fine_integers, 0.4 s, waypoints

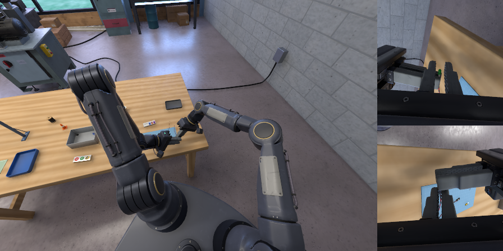R 393 267 867, -48 41 -78, -59 51 63, 4. L 368 256 866, 65 -55 -52, -45 27 -85, 13. Camera 40 34 1534, 54 26 -80, 43 -90 0
39296,26684,86679,11333,-24768,-8716,448,36821,25572,86559,-11237,21869,-12750,1335

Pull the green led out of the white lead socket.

39299,26682,86682,11334,-24767,-8717,24,36824,25615,86614,-11229,21865,-12747,36
